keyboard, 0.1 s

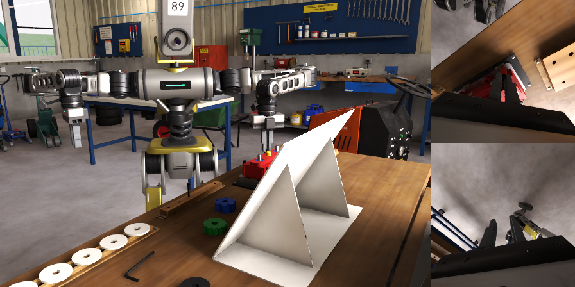R -464 280 1134, 0 100 -1, -53 1 85, 28. L 173 331 1213, 0 100 0, 99 0 17, 9. Base. Camera 412, 0 25 97, 100 2 0

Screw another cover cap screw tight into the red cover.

L> e12 x9
